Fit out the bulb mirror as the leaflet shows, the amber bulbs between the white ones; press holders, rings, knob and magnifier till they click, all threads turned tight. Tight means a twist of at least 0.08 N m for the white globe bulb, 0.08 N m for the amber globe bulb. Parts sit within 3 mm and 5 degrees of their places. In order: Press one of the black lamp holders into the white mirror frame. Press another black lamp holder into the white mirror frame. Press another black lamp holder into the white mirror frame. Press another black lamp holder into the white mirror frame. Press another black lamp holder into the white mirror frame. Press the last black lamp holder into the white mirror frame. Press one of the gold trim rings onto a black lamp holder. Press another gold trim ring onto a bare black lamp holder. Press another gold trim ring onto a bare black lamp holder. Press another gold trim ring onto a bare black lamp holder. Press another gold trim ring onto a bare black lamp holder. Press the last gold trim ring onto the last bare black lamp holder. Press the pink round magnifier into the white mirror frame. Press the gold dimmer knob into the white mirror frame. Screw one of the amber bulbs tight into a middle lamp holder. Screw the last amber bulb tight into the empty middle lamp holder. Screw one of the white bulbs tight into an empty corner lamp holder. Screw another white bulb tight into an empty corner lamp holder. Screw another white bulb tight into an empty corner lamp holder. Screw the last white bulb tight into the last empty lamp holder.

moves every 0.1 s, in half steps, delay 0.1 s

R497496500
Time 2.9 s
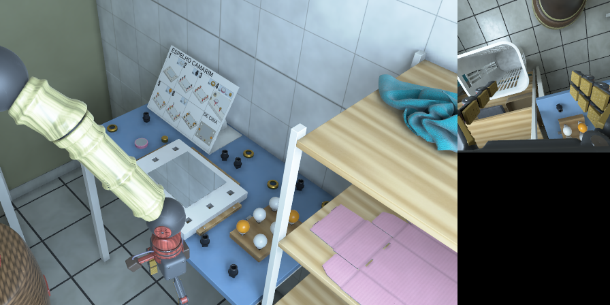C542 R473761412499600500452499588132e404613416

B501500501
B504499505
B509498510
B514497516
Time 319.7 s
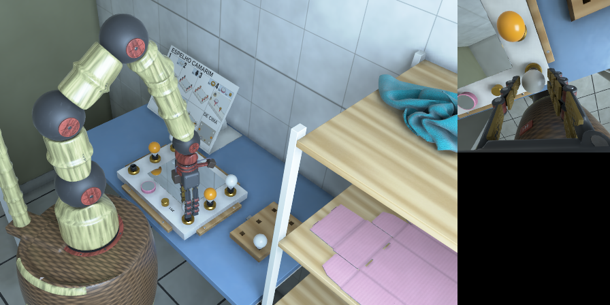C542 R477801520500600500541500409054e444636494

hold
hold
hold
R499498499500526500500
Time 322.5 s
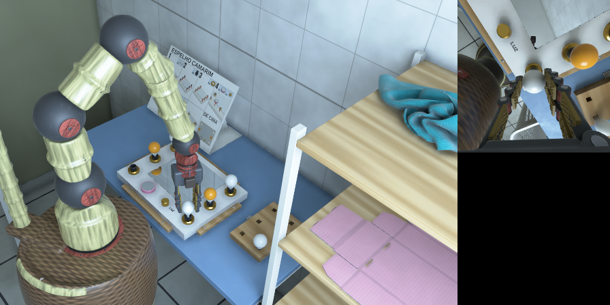C542 R477801520500600499598500520042e444636494

R499500499501620499500
R499500499500592500500
R499500499500546500500
hold
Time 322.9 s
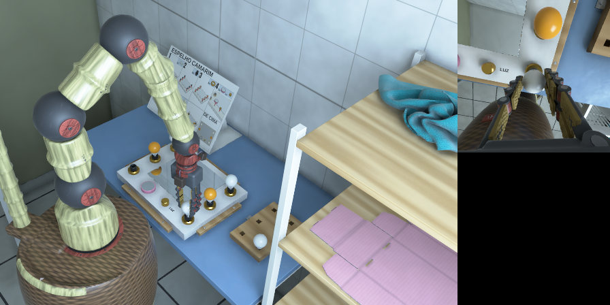C542 R477801520500600500581500442042e444636494

hold
hold
R500498497500498500512
hold
hold
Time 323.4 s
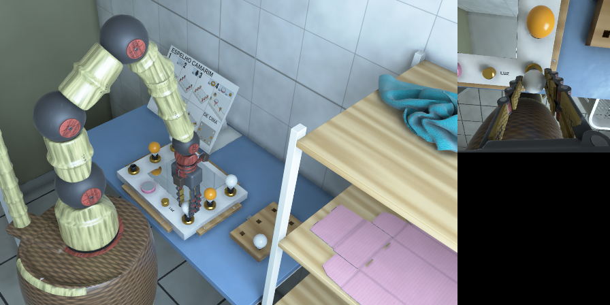C542 R477801520500600500578500437042e444636494

hold
R499498499
hold
R499498499500474500500
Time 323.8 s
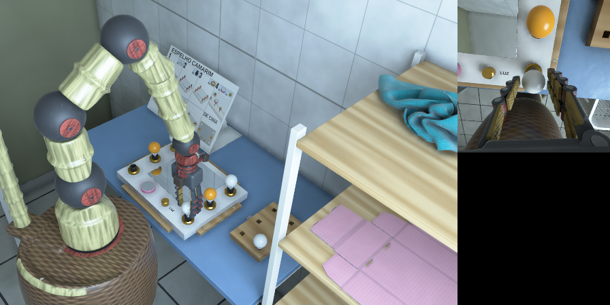C542 R477802520500600500578500438054e444636494

R499496499500426500500
R499496499500392500500
R499496499500382500500
R500498497500380500500
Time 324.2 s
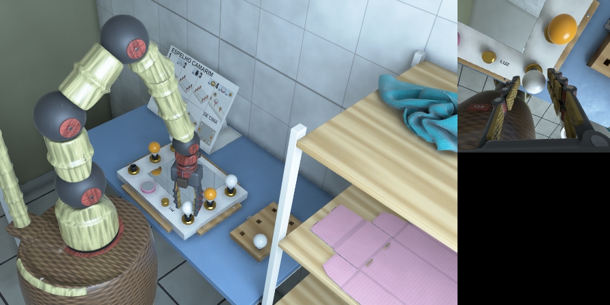C542 R477802520500600500598500480054e444636494

R500498497500380500500
R499498499499380499500
R499496499499380499500
R499496499500382500500
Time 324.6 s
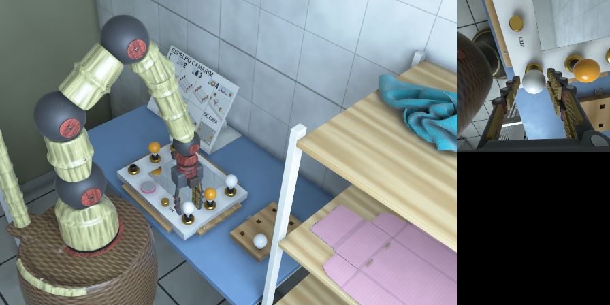C542 R477802520500600500577500564054e444636494

R500496497500382500500
R500498497500380500500
R499498499500380500500
R499496499499380499500
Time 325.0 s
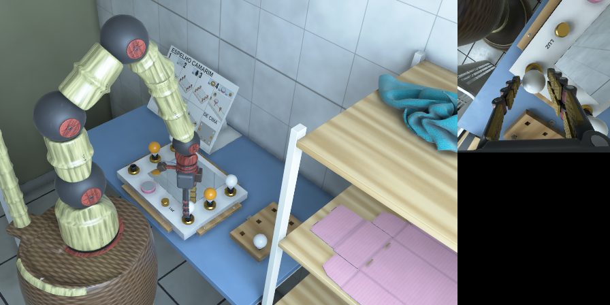C542 R477801520500600500498500600054e444636494

R499496499499380499500
R499498499500382500500
R500498497500382500500
R500498497500380500500
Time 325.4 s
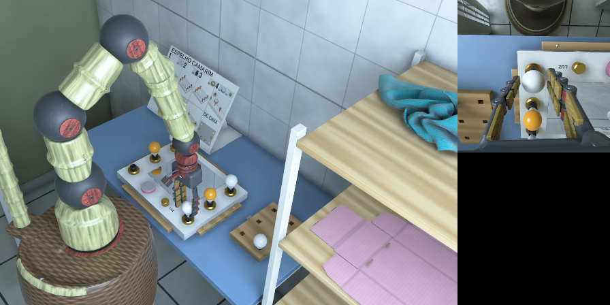C542 R477801520500600500421500561054e444636494

R499496499499380499500
R499496499500380497500
R499498499500380500500
R499498499500382500500
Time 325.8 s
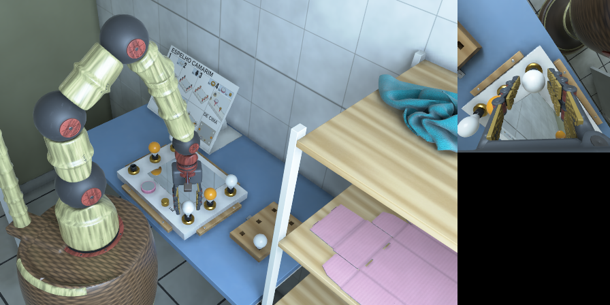C542 R477801520500600500403500476054e444636494

R500498500500382500500
R499498499499380499500
R500496497499380499500
R499496499500382500500
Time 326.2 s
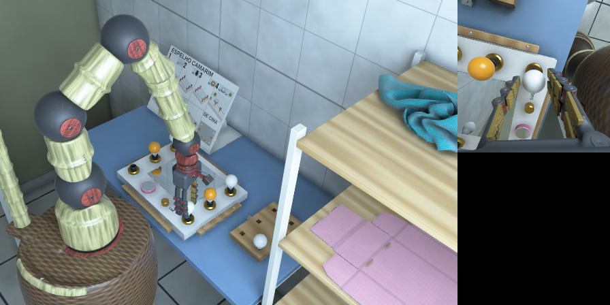C542 R477801520500600500458499409054e445636495

R499498499500382500500
R499498499500406500500
R499498499500454500500
hold
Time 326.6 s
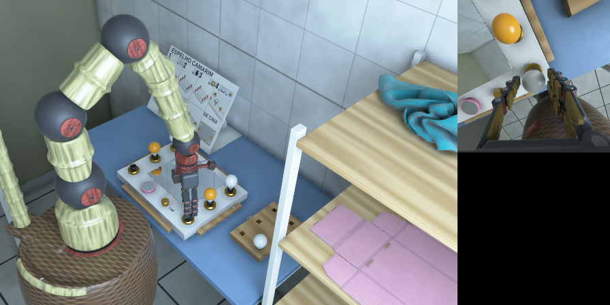C542 R477801520500600500538500408054e445636495

hold
R500496497
R500496497501500499485
hold
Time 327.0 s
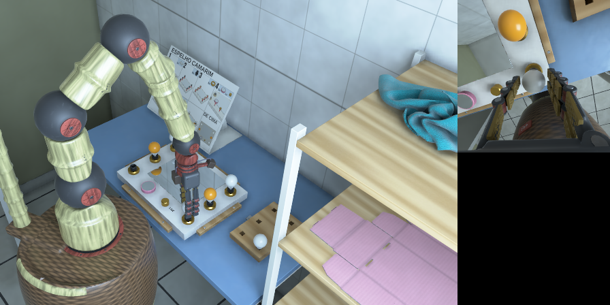C542 R477801520500600500543500410054e445636495

hold
hold
hold
hold
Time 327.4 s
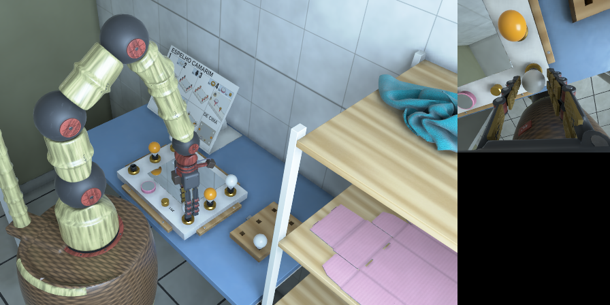C542 R477801520500600500543500410049e444636494

hold
hold
R499498499500528500500
R499500499501574501500
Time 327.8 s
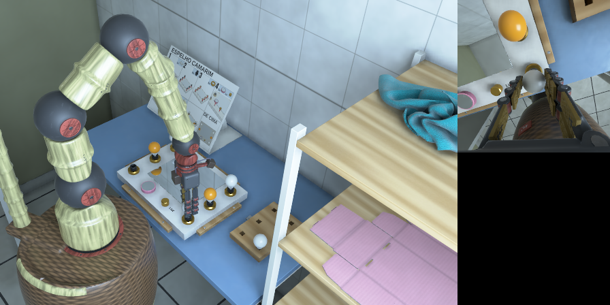C542 R477801520500600500541500409042e444636494

R499500499501608501500
R499500499501620501500
R499500499500620500500
R499500499500620500500
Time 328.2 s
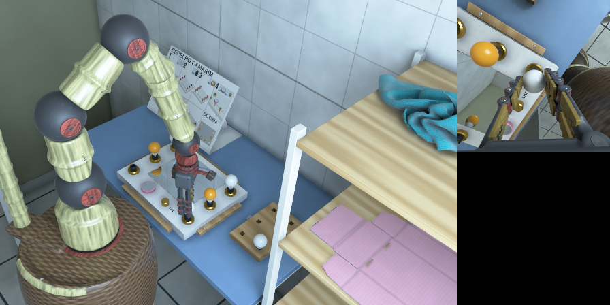C542 R477801520500600500464500407042e445636495

R497500497501620501500
R497500497503620500500
R499500499500620500500
R499500499501620501500
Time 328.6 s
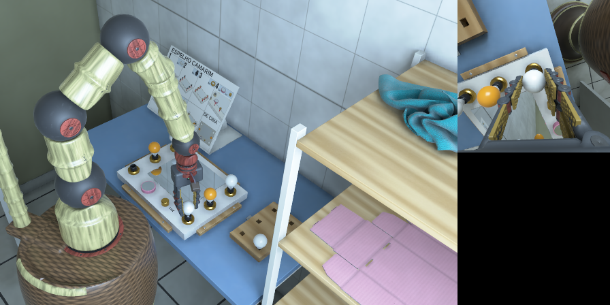C542 R477802520500600500405500470042e445636495

R499500499501620501500
R497500497500620500500
R497500497500618500500
R499500499501618501500
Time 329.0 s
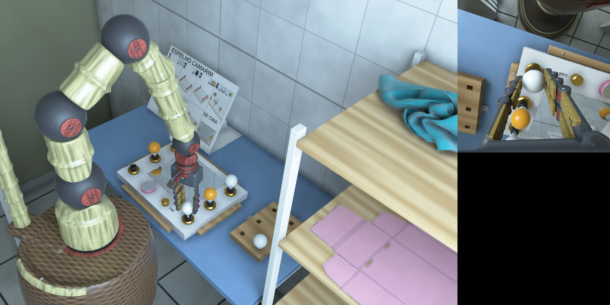C542 R477802520500600499417501556042e445636495

R499500499501620501500
R499500499501620501500
R499500499503620500500
R499500499501620499500
